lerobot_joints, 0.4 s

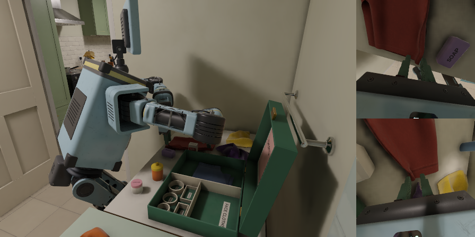R joints 116 71 -107 123 -111 48 -66, 478 -281 848, 38 28 -88, 73 49 47, 23. L joints 116 -13 -102 102 -98 86 61, 306 -117 849, 12 8 -99, -81 -57 -14, 26. Torso joints 397. Base. Camera -236 -1012 1389, 53 77 -36, 82 -57 0
{"right_j1.pos": 115.8, "right_j2.pos": 71.4, "right_j3.pos": -106.7, "right_j4.pos": 123.2, "right_j5.pos": -111.3, "right_j6.pos": 48.4, "right_j7.pos": -65.7, "right_grip.pos": 21, "left_j1.pos": 116.2, "left_j2.pos": -12.5, "left_j3.pos": -101.7, "left_j4.pos": 102.4, "left_j5.pos": -98.0, "left_j6.pos": 86.2, "left_j7.pos": 61.1, "left_grip.pos": 24, "t1.pos": 396.8, "forward.pos": 0.0, "left.pos": 0.0, "turn_left.pos": 0.0}

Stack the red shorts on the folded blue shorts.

{"right_j1.pos": 118.7, "right_j2.pos": 73.8, "right_j3.pos": -104.1, "right_j4.pos": 126.0, "right_j5.pos": -107.2, "right_j6.pos": 53.3, "right_j7.pos": -65.4, "right_grip.pos": 24, "left_j1.pos": 119.3, "left_j2.pos": -11.1, "left_j3.pos": -96.9, "left_j4.pos": 104.1, "left_j5.pos": -94.2, "left_j6.pos": 88.9, "left_j7.pos": 60.6, "left_grip.pos": 24, "t1.pos": 396.8, "forward.pos": -0.1, "left.pos": 0.0, "turn_left.pos": 0.0}
